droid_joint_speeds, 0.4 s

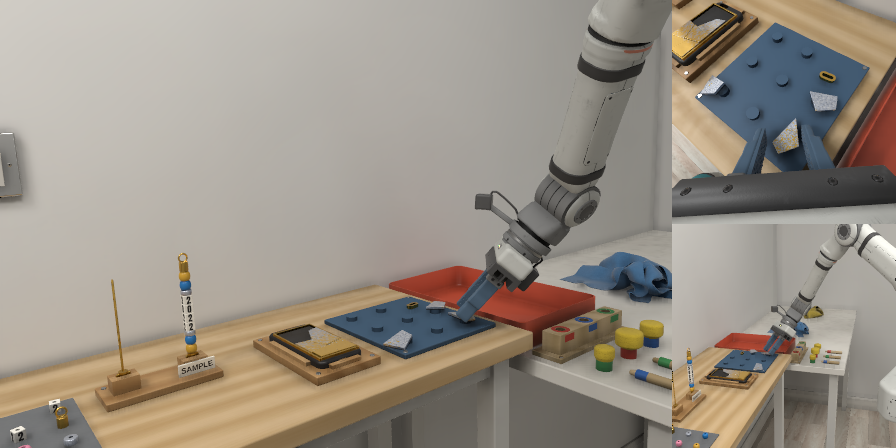R joints 12 50 97 -114 -43 -129, 680 9 34, 30 58 -76, 89 -46 0, 41. Torso joints 544. Camera -109 401 320, 96 -23 -17, -24 -97 -5

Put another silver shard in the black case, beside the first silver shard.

[0.00, 0.00, 0.00, 0.01, 0.00, -0.01, 0.63, 0.000]
